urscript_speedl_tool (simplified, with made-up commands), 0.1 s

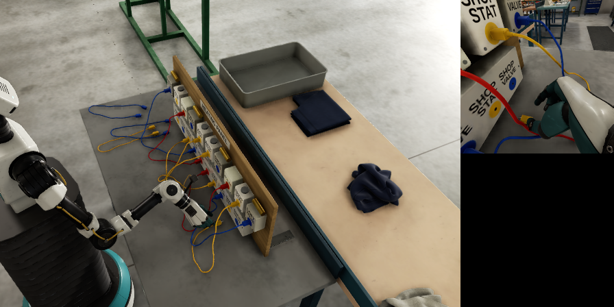R -16 1443 1004, 58 77 28, 43 0 -90, 15, tips 15 26 124, 15 69 125, 6 43 74, -10 40 66, -21 39 59. Base. Camera 1506, 3 72 69, 100 -4 0

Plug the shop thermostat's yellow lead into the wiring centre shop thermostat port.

speedl(in_tool([-0.026, -0.004, 0.049, 0.00, 0.00, 0.00]), a=5)
rq_move(214)
set_thumb([0.000, 0.000, 0.000])
set_index([0.000, 0.000, 0.000])
set_middle([0.000, 0.000, 0.000])
set_ring([0.000, 0.000, 0.000])
set_little([0.000, 0.000, 0.000])
set_base([0.000, 0.000, 0.00])
